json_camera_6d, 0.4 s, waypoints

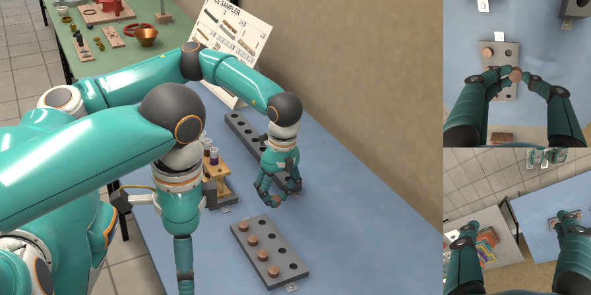R -50 156 662, 1 81 59, -11 -58 81, 126, tips 0 -75 146, 12 74 147, -12 74 147. L 128 114 1121, 0 82 57, 92 -22 32, 13, tips 0 15 144, 12 -15 146, -12 -15 146. Base. Camera 856, -1 -81 -58
{"right": {"position": [-0.050, 0.156, 0.662], "rotation": [-0.994, 0.075, -0.080, -0.108, -0.581, 0.806], "gripper": 0.126, "thumb": [0.000, -0.075, 0.146], "index": [0.012, 0.074, 0.147], "middle": [-0.012, 0.074, 0.147]}, "left": {"position": [0.128, 0.114, 1.121], "rotation": [-0.394, -0.529, 0.752, 0.919, -0.224, 0.325], "gripper": 0.013, "thumb": [0.000, 0.015, 0.144], "index": [0.012, -0.015, 0.146], "middle": [-0.012, -0.015, 0.146]}, "base": [0.000, 0.000, 0.000]}

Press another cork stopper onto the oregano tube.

{"right": {"position": [-0.050, 0.156, 0.662], "rotation": [-0.994, 0.075, -0.080, -0.108, -0.580, 0.807], "gripper": 0.126, "thumb": [0.000, -0.075, 0.146], "index": [0.012, 0.074, 0.147], "middle": [-0.012, 0.074, 0.147]}, "left": {"position": [0.094, 0.043, 1.178], "rotation": [-0.394, -0.532, 0.750, 0.919, -0.219, 0.328], "gripper": 0.000, "thumb": [0.000, -0.015, 0.127], "index": [0.012, 0.010, 0.134], "middle": [-0.012, 0.010, 0.134]}, "base": [0.000, 0.000, 0.000]}
